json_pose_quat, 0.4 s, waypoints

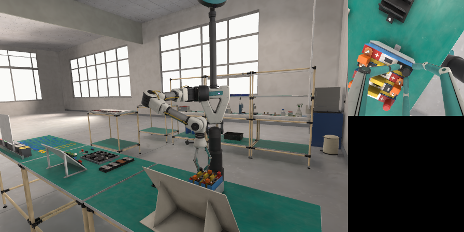R 383 -131 118, 0 0 -100, -84 54 0, 36, tips 0 -24 199, 21 12 200, -21 12 200. Base. Camera 1536 -154 622, -98 -11 -14, -11 99 -4
{"arm": {"position": [0.383, -0.131, 0.118], "rotation": [0.000, -0.480, 0.877, -0.001], "gripper": 0.036, "thumb": [0.000, -0.024, 0.199], "index": [0.021, 0.012, 0.200], "middle": [-0.021, 0.012, 0.200]}, "base": [0.000, 0.000, 0.000]}

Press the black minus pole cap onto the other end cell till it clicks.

{"arm": {"position": [0.409, -0.131, 0.188], "rotation": [0.054, -0.615, 0.786, -0.026], "gripper": 0.059, "thumb": [0.000, -0.036, 0.199], "index": [0.031, 0.018, 0.200], "middle": [-0.031, 0.018, 0.200]}}
